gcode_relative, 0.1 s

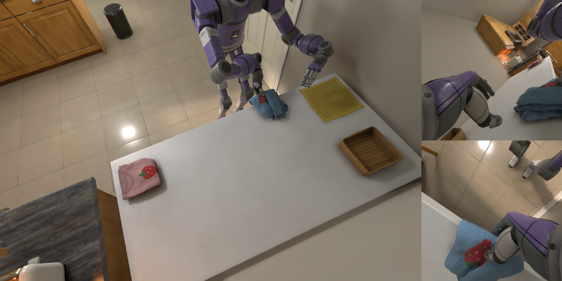R 417 1 817, 97 0 -26, -26 0 -97, 21, tips 14 27 124, 21 63 125, 4 64 125, -13 63 122. L 518 188 932, 38 -55 -74, -42 61 -67, 48, tips 15 -15 125, 21 -78 125, 4 -78 125, -12 -79 122. Base. Camera 1088 -532 1833, -46 11 -88, 39 92 -9

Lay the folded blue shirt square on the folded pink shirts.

T1 G91 G1 X0.0 Y0.0 Z0.0 A0.0 B0.0 C0.0 S28.5
T1 M100 (thumb) 0.8 -1.2 0.2
T1 M100 (index) 0.0 2.8 0.4
T1 M100 (middle) 0.0 2.9 0.2
T1 M100 (ring) 0.0 3.6 0.1
T2 G91 G1 X0.0 Y0.0 Z0.0 A0.0 B0.0 C0.0 S48.0
